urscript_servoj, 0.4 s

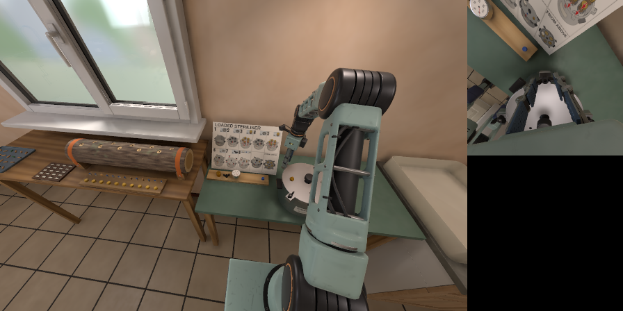R joints 9 45 2 85 -1 50 -67, 590 -80 188, 0 0 -100, 86 -50 -1, 40. Torso joints 439. Base. Camera 1 144 797, 70 7 -71, 11 -99 0
servoj([0.1656, 0.7769, 0.0329, 1.4922, -0.0249, 0.8775, -1.1708])
rq_move(180)
set_torso([0.439])
set_base([0.000, 0.000, 0.0000])

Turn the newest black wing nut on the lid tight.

servoj([-0.0049, 0.7841, -0.2153, 1.4979, 0.1920, 0.8807, -0.3518])
rq_move(191)
set_base([0.000, 0.000, 0.0001])
